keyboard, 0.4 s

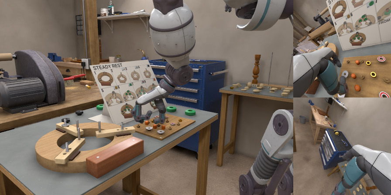R 533 -200 1515, 0 100 0, -5 0 100, 119, tips 21 -14 152, 30 130 154, 6 130 155. L 8 333 889, 0 100 0, 99 0 -11, 23, tips 24 -28 133, 25 -89 136, 9 -54 93. Base. Camera 373, 0 24 97, 100 0 0

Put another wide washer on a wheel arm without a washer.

L> f4 w1
